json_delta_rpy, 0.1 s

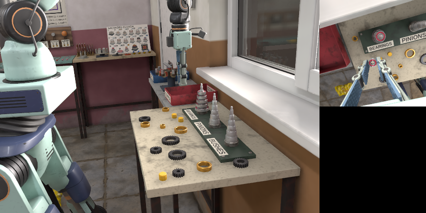R 463 323 943, -1 0 -100, 16 -99 0, 24. Base. Camera 386 -831 1206, -1 95 -30, 100 -1 -6

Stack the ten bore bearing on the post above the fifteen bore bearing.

{"arm": {"position": {"x": 17.6, "y": -8.1, "z": 7.9}, "grip": 0.09}}
